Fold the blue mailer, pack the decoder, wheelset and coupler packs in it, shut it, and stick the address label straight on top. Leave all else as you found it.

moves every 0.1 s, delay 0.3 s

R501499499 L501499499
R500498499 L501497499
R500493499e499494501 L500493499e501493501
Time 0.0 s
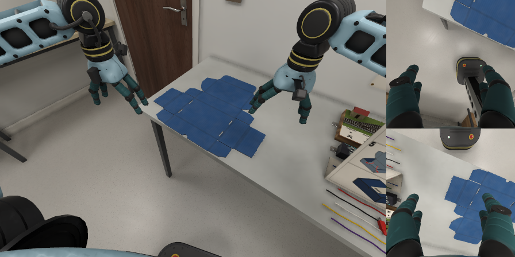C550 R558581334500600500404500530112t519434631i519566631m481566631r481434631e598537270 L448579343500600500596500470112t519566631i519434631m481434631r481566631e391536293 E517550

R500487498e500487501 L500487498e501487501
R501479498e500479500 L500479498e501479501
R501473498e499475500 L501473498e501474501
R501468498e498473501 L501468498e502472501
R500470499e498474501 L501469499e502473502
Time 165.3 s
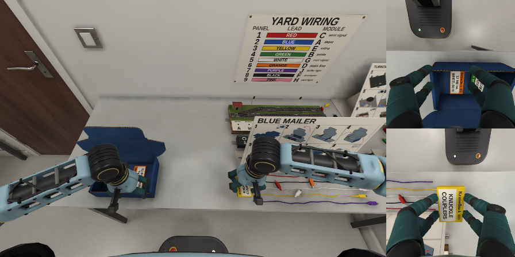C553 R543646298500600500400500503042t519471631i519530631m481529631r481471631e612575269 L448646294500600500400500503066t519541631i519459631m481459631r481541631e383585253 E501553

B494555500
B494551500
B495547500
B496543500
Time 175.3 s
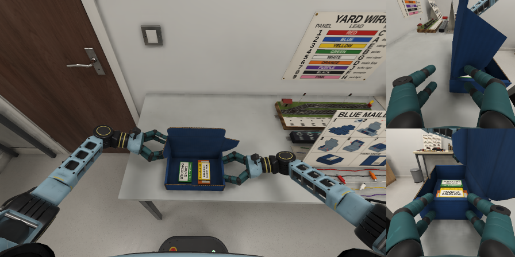C553 R533660319404529503502499600059t520462631i519537631m481538631r481462631e600600257 L470649338593537500500500400049t518531631i519466631m481466631r481534631e408604267 E501553

R501507498499500498500 L510500500t500487497i500518495m500518495r500482495
L508500501t500504502i500496502m500496502r500504502
Rt497499500 L508500501t500505502i500494503m500494503r500506503
Ri500502501 L509500501t500505503i500492504m500490504r500509504
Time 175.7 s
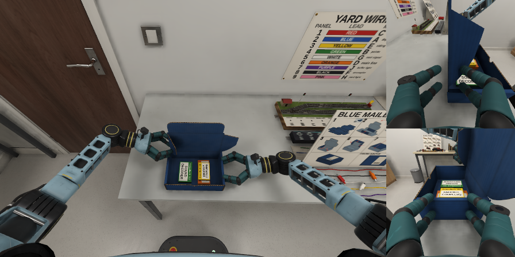C553 R533660319404529503503499600059t519462631i519537631m481538631r481462631e600600257 L476649338593537497497500400026t518522629i519479629m481479629r481521629e411605268 E501553

L508500501t500502501i500497501m500497501r500503501
L507500501t500496499i500506499m500506499r500494499
Ri500502500 L505500501t500494499i500509498m500509498r500492498
L505500501t500495499i500508498m500508498r500492498
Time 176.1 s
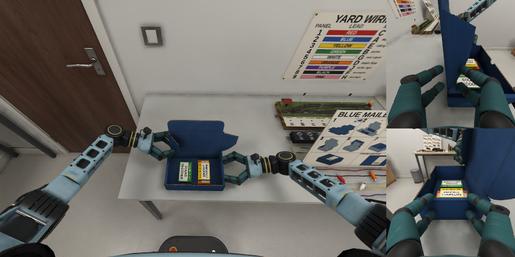C553 R533660319404529503503499600059t519462631i519537631m481538631r481462631e600600257 L479649338593537497497500400028t518523631i519479631m481479630r481520630e412605268 E501553

L504499502t500495499i500506498m500506498r500494498
L505500502t500496499i500505499m500505499r500496499
L505500501t500495499i500505499m500505499r500496499
L505500501t500494499i500506499m500505499r500495499
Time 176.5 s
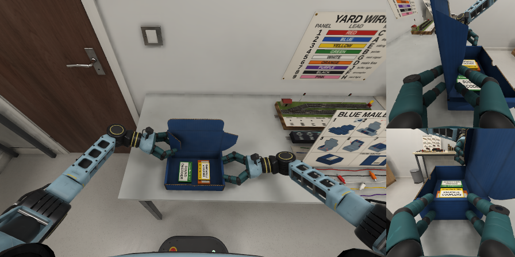C553 R533660319404529503503500600059t519462631i519537631m481538631r481462631e600600257 L480649338593537498498500400019t518519630i519484630m481485629r481515629e413605269 E501553

Rt497499499 Lt500494498i500507498m500506498r500493498
Ri500503500 L504500500t500494499i500508498m500508498r500492498
L503500500t500494498i500508497m500509497r500491497
Rt497500500 Lt500494498i500508497m500509497r500490496
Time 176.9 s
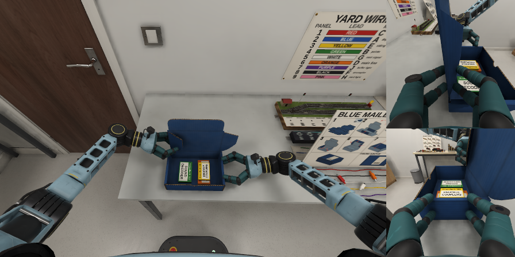C553 R533660319404529503503500600059t519462631i519537631m481538631r481462631e600600257 L481649338593537498498500400012t518516630i519488629m481489629r481511628e413605269 E501553

Li500507497m500509496r500489495
Ri500503501 Lt500494498i500508497m500510496r500488495
Li500509496m500511495r500487494
Lt500493497i500510496m500513494r500486493
Li500511495m500514494r500484492
Rt497500501r500499501 Lt500492496i500512494m500515492r500483491
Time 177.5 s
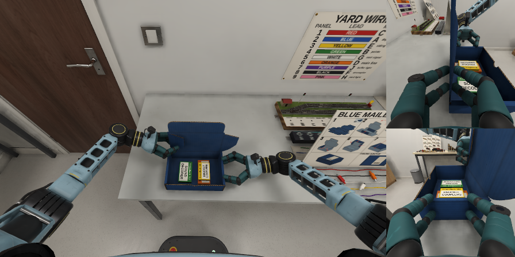C553 R533660319404529503503500600059t518462631i519538631m481538631r481463631e600600257 L482649338593538498498500400002t518511629i519492628m481492628r481508628e414605269 E501553

Lt500494497i500510495m500512494r500487493
L499500497t500498499i500503499m500504498r500496498
Rr500499500 L496500495t500501500i500499500m500499500r500501500
L491500493t500503500i500497500m500497500r500503500
Ri500504500 L485500493500499500500t500501500i500499500m500500499r500501500
L478500494500497500500t500502500i500499499m500499499r500503500
L473500495500496500500t500506501i500494500m500495500r500508501
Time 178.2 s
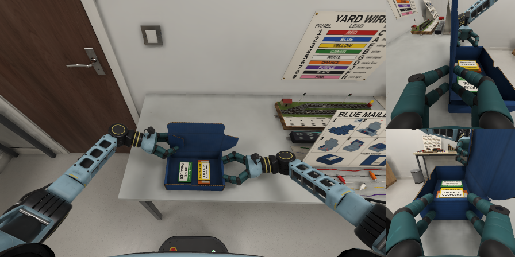C553 R533660319404529502503500600059t518462632i519537631m481538631r481462632e600600257 L481649338593538498498500400004t518512629i519491628m481491628r481509628e413605268 E501553

Rr500501500 L463500495500493500500t500519501i500480501m500482501r500520502
Rt498499499 L458500496500492500500t500519501i500477501m500481502r500519502
L466500497t500511501i500484501m500486502r500514502e482494486
L482500499500497500500i500494501r500508501e490495494
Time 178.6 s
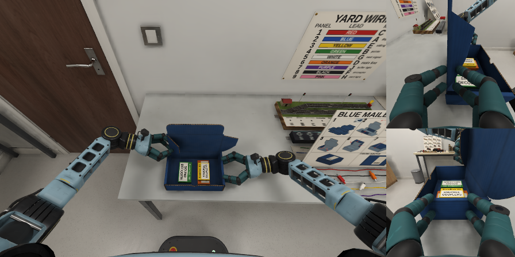C553 R533660319404529502502500600059t518463632i519538631m481538631r481461631e600600257 L475649336593538500500500400015t518517629i519485629m481485629r481513629e409605264 E501553

Lm500498500
Li500501500
Li500501500
hold
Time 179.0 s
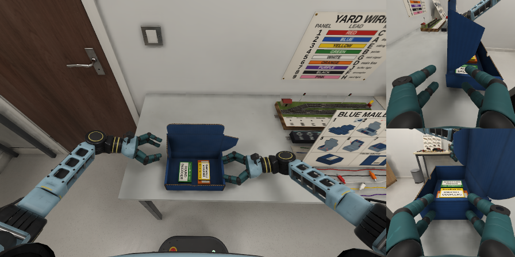C553 R533660319404529502502500600059t518463631i519538631m481538631r481462631e600600257 L464649335592538507508500400052t518534631i519466631m481468631r481531631e403604260 E501553

Rt498498500
Rr500501499
L501501501
Rt498498501
hold
Rr500499501
L501500500
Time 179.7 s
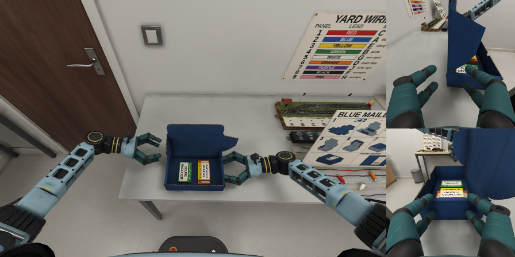C553 R533660319404529503503500600059t519462631i519538631m481538631r481462631e600600257 L463649335592538507508500400050t518533631i519467631m481467631r481533631e403603260 E501553

hold
hold
R506496499 L503506487500503498500t500503500i500498500m500497500r500503500
R513487500 L506511473500505496500t500505500i500495500m500495500r500505500
R531481498500508497500e529479483 L507516461500508495500m500495500r500505500
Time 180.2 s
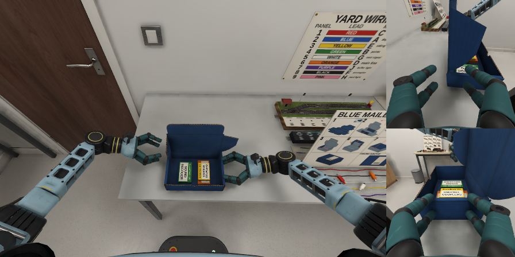C553 R533660319404529502502500600059t519462631i519538631m481538631r481462631e600600257 L464649335592538507508500400050t518533631i519467631m481467631r481533631e403604260 E501553

R546480496500515497500t500500499i500499500 L509517457500508494500
R550483502500521497500t501501500i500498500 L514518467500506496500
R543486515500521498500t502502500i500496500m500499500r500501500e518486476 L519518482
R529489534500520498500t501503500i500495500m500494500r500506500 L514519495
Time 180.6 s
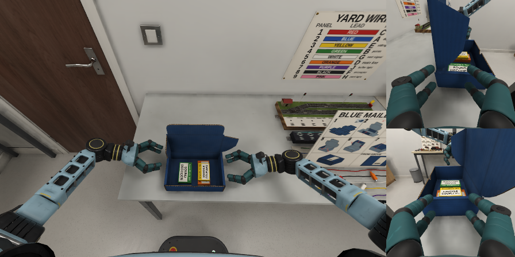C553 R539656318405532506507500600064t517461632i519541631m481538631r481462631e604597253 L465653325594534502502500400059t518538631i519463631m481463631r481537631e403605255 E501553

R518491550499519498500i500497500m500498500r500502500 L505520500
R510492558499519498500t500505499i500494499m500493499r500507499 L499514501
R505492559499518498500t500501500i500498500m500499500r500501500
R496493557i500501500m500501500r500499500 L498508498
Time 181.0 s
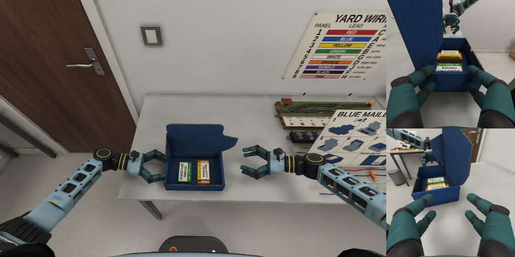C553 R552652326411535528530500595057t518463631i519537631m481535631r481464631e612591246 L470659320595531498498500400060t518538631i519462631m481462631r481538631e405607254 E501553

R486494553500503498500i500502500 Lt499499500
R470496541500492498500
R460499523500484499500
R468500493500485499500m500501500e490499516
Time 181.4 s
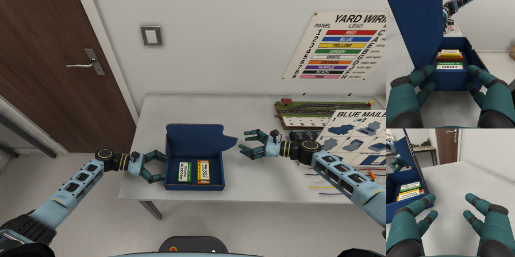C553 R554649346417537543546501589054t518465631i519535631m481534631r481466631e608593254 L470660321595530498498501400060t519538631i519462631m481462631r481538631e407608256 E501553

R484500467500489499500e512495489 Li500499501
R492499456500488499500 Lt498499500i500498501
R487499460500483500500i500499500 Lt498498500
R473500473500478500500
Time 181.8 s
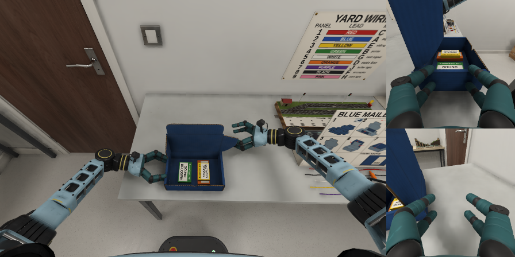C553 R543649351412537530532500595055t518465631i519536631m481535631r481465631e599595266 L470660320596529498497501400060t520539631i519463631m481462631r481538631e407608255 E501553

R462500484500477500500t501500500m500499500r500501500
R464500492500483500500t500504499i500494499m500494499r500507499
R471500497t500507499i500488498m500487498r500513498 L498507499499500502500t498499501
R478500499t500512498i500479496m500479496r500521496 Lt497498501i500498500
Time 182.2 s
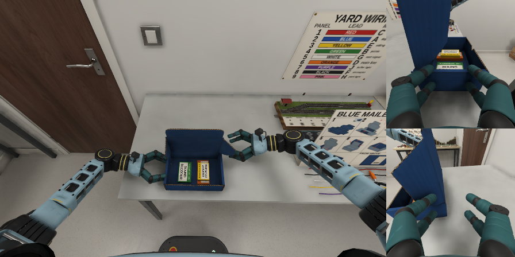C553 R538649338408538512513500599051t518468631i519535631m481535631r481465631e602594263 L469660321596529498498501400060t519538631i519462631m481462631r481538631e407608256 E501553

R481500500t500512498i500480496m500480496r500519496
R485500500t500497502i500503502m500504502r500496502 Li500498500
R489500501t500494503i500508503m500508503r500492503 Lt497499500i500498500
R491500502t500493503i500509503
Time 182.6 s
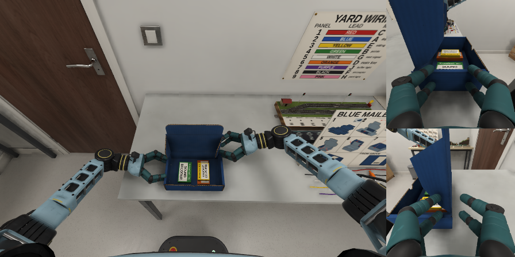C553 R529649337407537502502500600027t519478629i519521629m481520629r481480629e596596269 L469660321596529498497501400060t519538631i519462631m481462631r481538631e407608255 E501553

R492500502t500499501i500500501m500500501r500500501 L499508499
R492501502t500505499i500492499m500493499r500508498
R492501502t500507498i500490498m500491498r500510497
R493500502i500492498m500492498r500509498 Lt497499499
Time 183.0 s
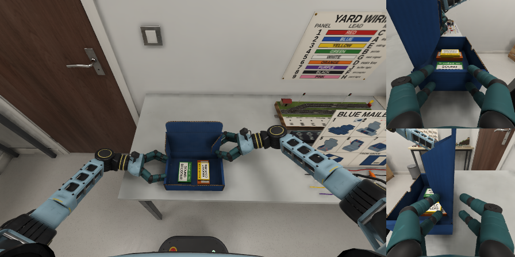C553 R525649337407537502502500600034t518474631i519524631m481524631r481476631e595596269 L469660321596529497497500400060t519538632i519462631m481462631r481538631e407608256 E501553

R494500502t500505499i500494498m500494498
R495500502i500496499m500496499r500504500
R495500502t500503500m500497500
R495500502t500503500i500497500m500497500r500503500 Lt497499500
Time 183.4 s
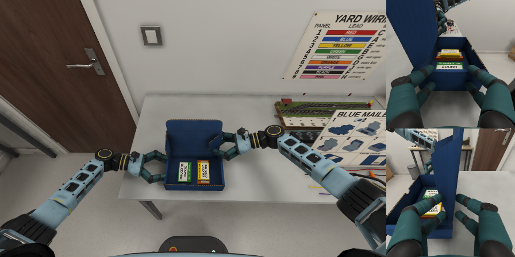C553 R523649337407537502502500600019t518480630i519515629m481516629r481485629e594597270 L470660321596529498497500400060t519538631i519462631m481462631r481538631e407608256 E501553

R495500502t500503500i500497500m500497500r500504499
R495501502t500504500i500495499m500496499r500505499
R495501502t500505499i500493498m500494498r500507498
Rt500505499i500491497m500493498r500508497
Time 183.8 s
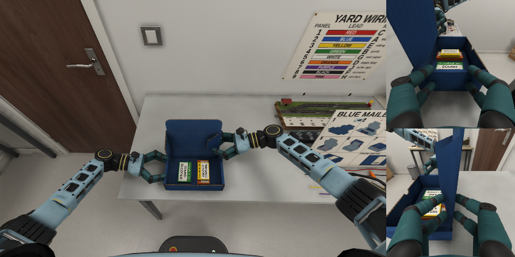C553 R522649337407537502502500600013t518483629i519513629m481512629r481488629e594597270 L469660321596529498498500400060t519538631i519462631m481462631r481538631e407608256 E501553

R496500502t500505499i500491497m500492498r500509497
Rt500505498i500492497m500492497r500510496 Lt497499501
Rt500505498i500492497m500491496r500511495
Rt500506498m500490496r500512495
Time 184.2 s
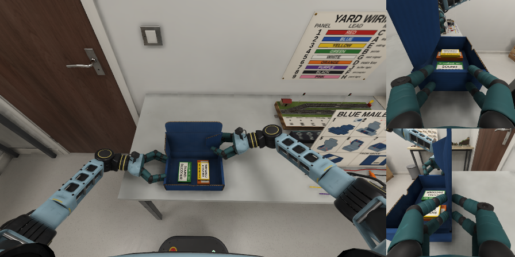C553 R521649337407538502502500600004t518488629i519508628m481508628r481491628e593597270 L469660321596529498498500400060t519538631i519462631m481462631r481538631e407608255 E501553

Rt500506498i500490496m500489495r500513494
Rt500507497i500489495m500488494r500515493
Ri500488494m500487494 Li500497500
Rt500508496i500487493m500486493r500517492
Rt500509496i500486493m500485492r500518491
Ri500485492m500484491r500519490 Lt497499500
Rt500510495i500484491m500482490r500519489 Li500497501
hold
Rt500510496m500483491
hold
Lt497499499
R499500499t500505498i500491496m500491496r500510495
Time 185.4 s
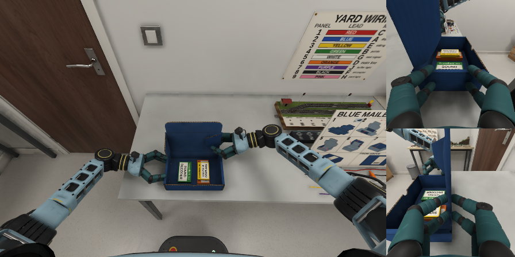C553 R521649338407538502502500600002t518489628i519507628m481507628r481492628e593597270 L469660321596529498498500400060t519538631i519462631m481462631r481538631e407608256 E501553

R501500497t500500499i500501500m500499500r500501500
R506500495t500498500i500502500m500502500r500498500
R512500494500501500500t500496500i500504500m500503500r500496500 Li500497500
R518500494499503500500t500499500i500500499m500500499r500499500e514495490
R524500494499504500500t500499500i500500499m500500499r500497500e517494488 Lt497498500
R530500494500505500500t500488501i500513501m500512500r500485502e519493485
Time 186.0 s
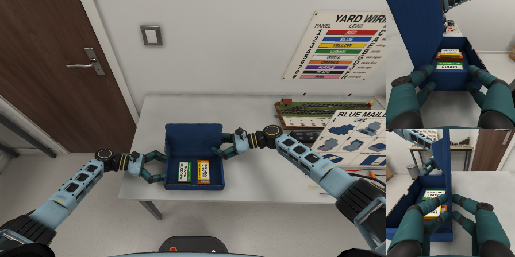C553 R522649337407538502502500600006t518488629i519509628m481510629r481491629e594597269 L470660321596529498498500400060t519538631i519462631m481462631r481538631e407608255 E501553

R540500494500507500500t500479501i500522501m500520500r500480502e522492480
R538500496500507500500t500484502i500523501m500518502r500483502e519493482
R526500498t500493501i500512501m500510501r500489501e512495488
Ri500503501e504498495 Lt497499501
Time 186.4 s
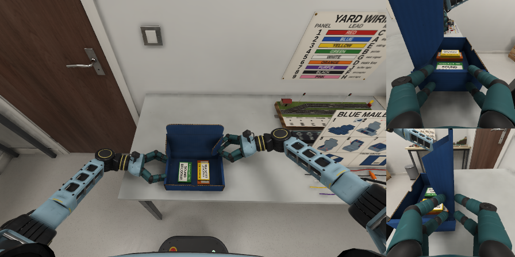C553 R529649335408538506506500600018t518482629i519516629m481515629r481486629e599595265 L470660321596529498497500400060t519538631i519462631m481462631r481538631e407608255 E501553

R501500501500501500500 Lm500500501
hold
Rm500501500r500499500 Li500498499
L499506499
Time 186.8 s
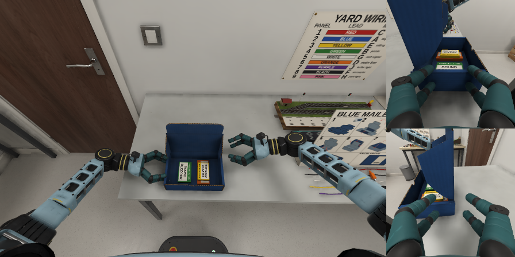C553 R540649334408538511512500599052t518467631i519535631m481532631r481469631e604593261 L470660321596530497497500400060t519538631i519462631m481462631r481538631e407608256 E501553

L500496500
L502488499
L500493499
L498504498t500500499i500501500
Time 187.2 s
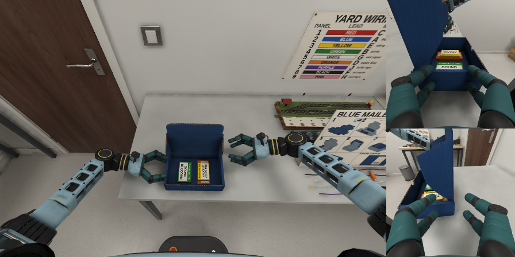C553 R540649334408538512513500599051t518467631i519533631m481532631r481468631e604594261 L470660321596529497497500400060t519538632i519461631m481462631r481538631e407608256 E501553

L497512498t502501499m500500499
L499512499
L500510499t501501500
Li500501501
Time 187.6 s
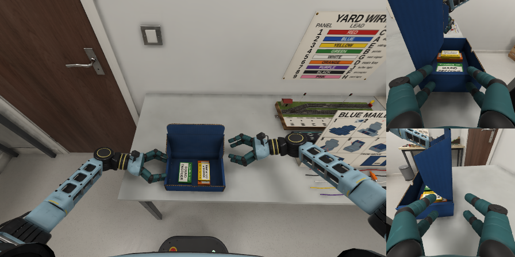C553 R540649333408538512513500599051t518467631i519533631m481533631r481467631e605593259 L470658320595531498498500400061t516537632i519460630m481462632r481538631e406608253 E501553

R500501500 Li500501501
Lt499501501
Li500501501
Lt499501501
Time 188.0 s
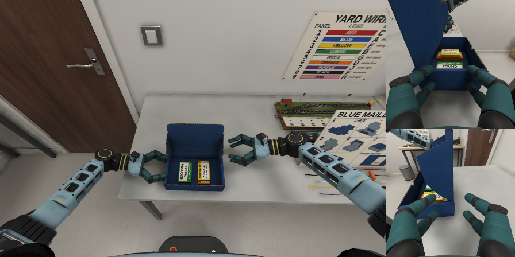C553 R540649333408538512513500599051t518467631i519533631m481533631r481467631e605594260 L470660321596529498497501400060t519537631i519461630m481462631r481538631e408608255 E501553

R502492500499500496500t500499500i500501500m500502500r500498500 Lt498502500
R506478499498499489500 Li500501500
R510466498498499483500t500498500i500502500m500502500r500498500
R512459497498499480500
R511457497498499479500t500498500i500502500m500502500r500498500
